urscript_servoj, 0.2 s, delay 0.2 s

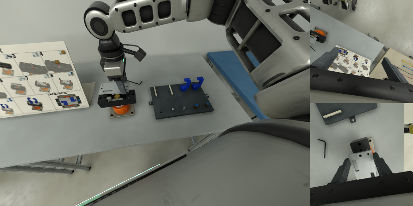R joints 104 19 -103 95 102 -81 1, 430 -31 165, 1 -1 -100, -96 29 -1, 58. L joints 2 142 16 78 141 -111 5, 325 393 494, 0 0 -100, 0 100 0, 110. Torso joints 456. Base. Head -23 54. Camera 107 -28 459, 54 -23 -81, -39 -92 0
servoj([1.8154, 0.3233, -1.7932, 1.6600, 1.7776, -1.4157, 0.0175]) # right
rq_move(121) # right
servoj([0.0366, 2.4705, 0.2724, 1.3697, 2.4599, -1.9327, 0.0869]) # left
rq_move(0) # left
set_torso([0.456])
set_base([0.000, 0.000, 0.0000])
set_head([-0.4008, 0.9500])

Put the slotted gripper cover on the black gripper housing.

servoj([1.7769, 0.3055, -1.8050, 1.6460, 1.7442, -1.3878, -0.0198]) # right
rq_move(145) # right
set_base([0.000, 0.000, -0.0001])
set_head([-0.3981, 0.9476])
